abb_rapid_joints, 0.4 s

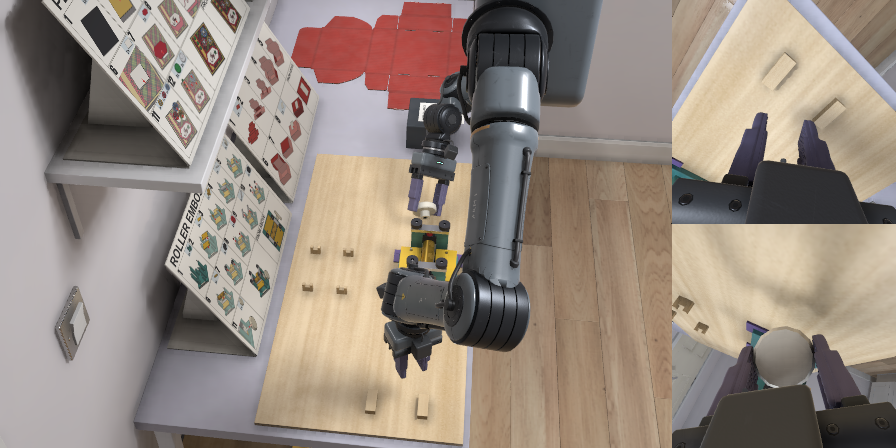R joints -26 4 21 75 -73 -28 92, 159 -177 62, 12 70 -70, -82 -33 -47, 54. L joints -2 63 -64 112 -31 -46 -139, 153 305 117, 0 0 -100, 87 50 1, 32. Torso joints 786. Base. Camera 108 1310 1498, 12 -70 -71, -99 -14 -3
T_ROB_R: MoveAbsJ [-26.3,4.3,21.0,75.2,-73.4,-28.3,92.2], vmax, fine, tool0;
T_ROB_R: g_MoveTo 54.3;
T_ROB_L: MoveAbsJ [-2.0,63.3,-63.8,111.5,-31.2,-46.1,-138.9], vmax, fine, tool0;
T_ROB_L: g_MoveTo 32.5;
Set_torso [786.3];
Set_base [0.0,0.0,0.0];

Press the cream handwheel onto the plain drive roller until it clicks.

T_ROB_R: MoveAbsJ [-19.6,10.6,9.7,50.2,-75.2,0.7,92.0], vmax, fine, tool0;
T_ROB_R: g_MoveTo 44.8;
T_ROB_L: MoveAbsJ [-2.0,63.3,-63.8,111.6,-31.3,-46.1,-138.8], vmax, fine, tool0;
Set_base [-0.1,0.1,0.0];
